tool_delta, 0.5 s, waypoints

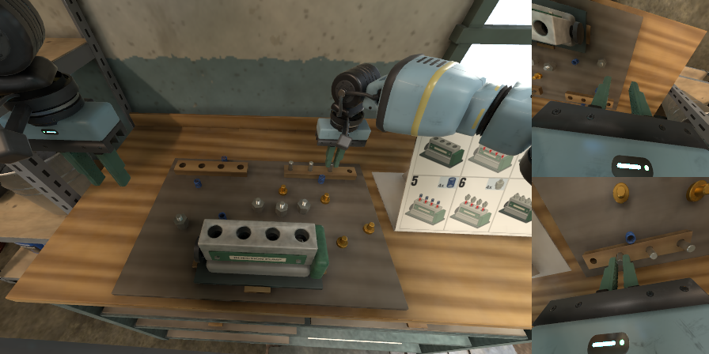R 178 409 421, 1 100 0, -100 1 4, 11. L -253 263 236, 0 100 0, -100 0 5, 33. Base. Head 3 48. Camera 472, 0 74 67, 100 0 0

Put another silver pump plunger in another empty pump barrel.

R519512439500500500489
